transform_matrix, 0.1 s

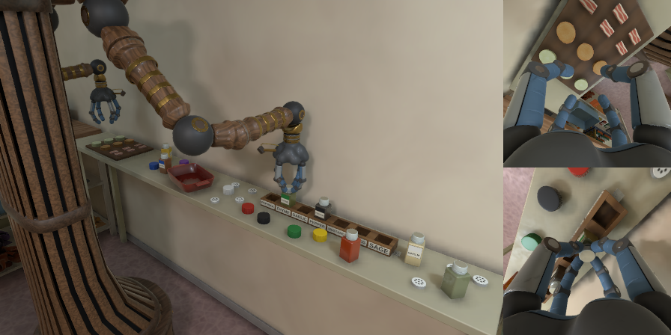R 512 -625 967, 0 0 -100, 99 -16 0, 27, tips 0 -23 178, 24 0 179, 0 23 179, -23 0 179. L 441 559 1036, 1 0 -100, 0 -100 0, 75, tips 0 47 179, 47 0 179, 0 -47 179, -47 0 179. Base. Camera -476 -1263 1531, 71 59 -39, 64 -77 1
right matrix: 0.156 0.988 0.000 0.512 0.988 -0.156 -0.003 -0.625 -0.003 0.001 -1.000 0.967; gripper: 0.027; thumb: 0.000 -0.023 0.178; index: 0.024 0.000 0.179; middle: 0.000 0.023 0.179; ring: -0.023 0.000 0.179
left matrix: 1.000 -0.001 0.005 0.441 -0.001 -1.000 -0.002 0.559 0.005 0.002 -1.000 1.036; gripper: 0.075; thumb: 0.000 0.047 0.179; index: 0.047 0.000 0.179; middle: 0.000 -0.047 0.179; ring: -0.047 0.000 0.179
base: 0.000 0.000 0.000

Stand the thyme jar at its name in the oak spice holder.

right matrix: 0.156 0.988 0.000 0.512 0.988 -0.156 -0.003 -0.625 -0.003 0.001 -1.000 0.968; gripper: 0.014; middle: -0.001 0.023 0.179
